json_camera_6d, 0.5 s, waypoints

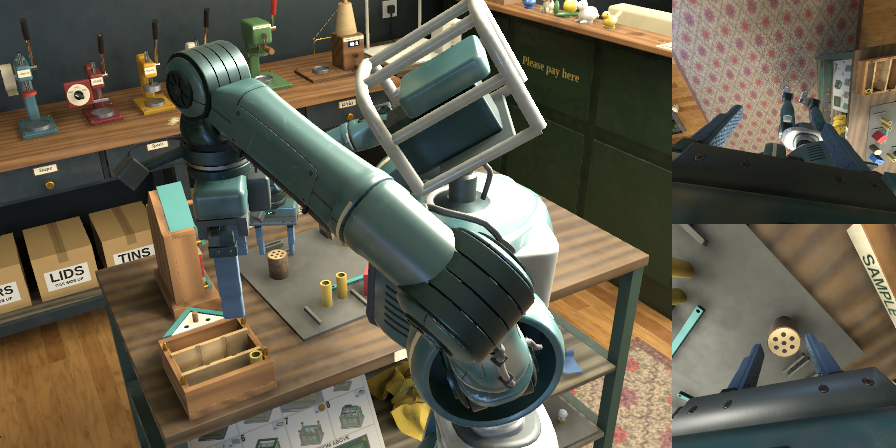R -139 58 1702, 5 88 47, -100 2 7, 59. L -105 52 756, 5 88 48, -9 -47 88, 110. Base. Camera 935, -5 -88 -48
{"right": {"position": [-0.139, 0.058, 1.702], "rotation": [-0.052, 0.469, -0.882, -0.997, 0.024, 0.071], "gripper": 0.059}, "left": {"position": [-0.105, 0.052, 0.756], "rotation": [-0.995, 0.086, -0.051, -0.085, -0.471, 0.878], "gripper": 0.110}, "base": [0.000, 0.000, 0.000]}

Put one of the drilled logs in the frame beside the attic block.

{"right": {"position": [-0.139, 0.068, 1.707], "rotation": [-0.061, 0.477, -0.877, -0.997, 0.020, 0.080], "gripper": 0.019}, "left": {"position": [-0.105, 0.052, 0.756], "rotation": [-0.995, 0.086, -0.050, -0.085, -0.470, 0.878], "gripper": 0.110}, "base": [0.000, 0.000, 0.000]}
